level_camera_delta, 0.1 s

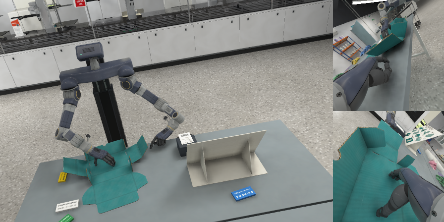R -551 1118 1363, 3 100 -3, 100 -4 -3, 96, tips 15 -14 121, 21 106 124, 4 107 125, -12 107 121, -28 104 102. L -204 1137 1500, -27 94 -20, 76 33 56, 0, tips 33 -78 94, 29 -109 122, 5 -40 64, -10 -38 59, -22 -38 55. Base. Camera 1932, -7 50 86, 99 14 0

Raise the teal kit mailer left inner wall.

R498530502503501504495t503506501i500500500m497499502r500499501l500499500 L498497496498500504500i500499500m500500501r500500500l501500500 B500500500
